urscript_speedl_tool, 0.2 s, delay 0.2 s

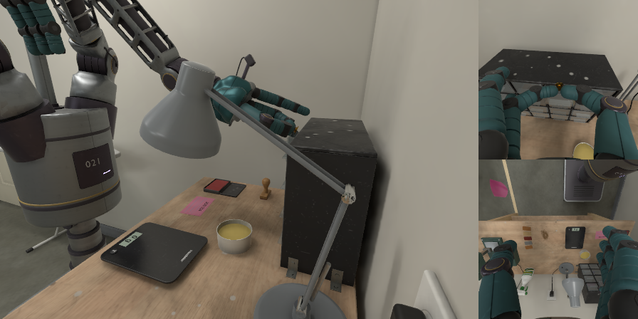R -459 -79 457, 0 100 0, 38 0 93, 202, tips 0 -119 232, 37 116 235, 0 116 235, -37 116 235. L 141 121 617, 89 38 -26, -28 0 -96, 5, tips 0 20 208, 37 -125 232, 0 -13 211, -37 -125 232. Camera 424, 0 31 95, 100 0 0

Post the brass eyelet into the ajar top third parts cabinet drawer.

speedl(in_tool([0.000, 0.000, 0.000, 0.00, 0.00, 0.00]), a=5) # right
rq_move(0) # right
set_thumb([0.000, 0.000, 0.000]) # right
set_index([0.000, 0.000, 0.000]) # right
set_middle([0.000, 0.000, 0.000]) # right
set_ring([0.000, 0.000, 0.000]) # right
speedl(in_tool([0.000, 0.000, 0.000, 0.00, 0.00, 0.00]), a=5) # left
rq_move(247) # left
set_thumb([0.000, 0.025, 0.010]) # left
set_index([0.000, 0.000, 0.000]) # left
set_middle([0.000, -0.028, 0.013]) # left
set_ring([0.000, 0.000, 0.000]) # left
